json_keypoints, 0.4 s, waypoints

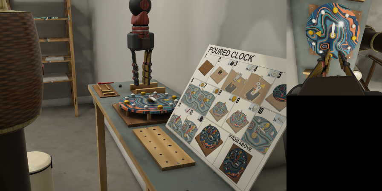R 560 46 114, 1 -1 -100, -99 -15 -1, 28. Base. Camera 200 -1029 369, 31 91 -27, 95 -32 -1
{"arm": {"points": [559.2, 46.6, 233.7, 583.7, 49.5, 113.8, 536.3, 42.3, 113.5]}, "base": [0.0, 0.0, 0.000]}

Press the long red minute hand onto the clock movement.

{"arm": {"points": [532.6, 170.6, 222.1, 553.2, 183.8, 102.1, 512.8, 156.5, 102.0]}, "base": [0.0, 0.1, 0.000]}
